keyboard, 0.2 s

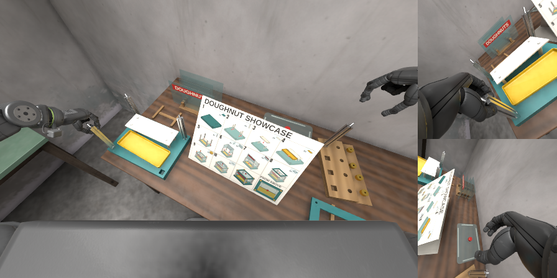R 409 279 270, 0 100 0, -42 0 91, 40, tips 13 13 104, 20 66 106, 6 65 105, -8 34 55, -18 33 50. L -440 485 344, 1 100 0, -43 0 -90, 14, tips 13 -24 104, 20 -51 105, 5 -51 105, -9 -36 47, -18 -35 43. Base. Head 0 58. Camera 668, 0 85 52, 100 0 0

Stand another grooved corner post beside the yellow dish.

L> a1 f4 x14
